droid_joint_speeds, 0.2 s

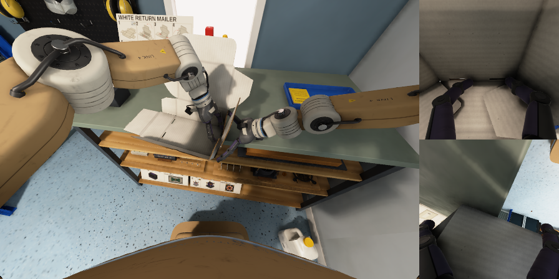R joints 99 34 -121 109 -11 -8 -21, 454 -44 15, 33 71 -62, -94 17 -31, 126, tips 0 -99 129, 0 98 132. L joints 104 -10 -116 50 -53 42 -34, 459 -39 19, -12 -39 -91, 96 -30 0, 60, tips 0 38 146, 0 -38 147. Torso joints 422. Base. Head 0 52. Camera 105 -2 434, 62 0 -79, 0 -100 0

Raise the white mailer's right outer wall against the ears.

[0.00, 0.00, 0.00, 0.00, 0.00, 0.00, 0.00, 0.00, 0.000, 0.000, 0.000, 0.000, 0.000, 0.000, 0.00, 0.00, 0.00, 0.00, 0.00, 0.00, 0.00, 0.39, 0.000, 0.005, -0.001, 0.000, -0.013, 0.000, 0.000, 0.000, 0.000, 0.00, 0.00, 0.00]
